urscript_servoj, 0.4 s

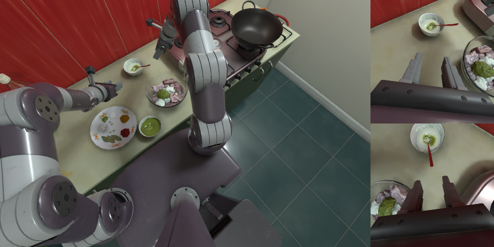R joints 24 42 21 71 42 42 81, 582 -316 169, 36 33 -87, 68 -73 0, 41. L joints -17 15 55 79 126 26 33, 535 -44 181, 54 -54 -65, -71 -70 0, 41. Torso joints 785. Camera -13 -36 795, 28 -22 -93, -62 -79 0
servoj([0.4274, 0.7374, 0.3627, 1.2327, 0.7345, 0.7380, 1.4218]) # right
rq_move(143) # right
servoj([-0.3037, 0.2664, 0.9646, 1.3781, 2.1923, 0.4534, 0.5702]) # left
rq_move(143) # left
set_torso([0.785])

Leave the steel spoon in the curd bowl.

halt
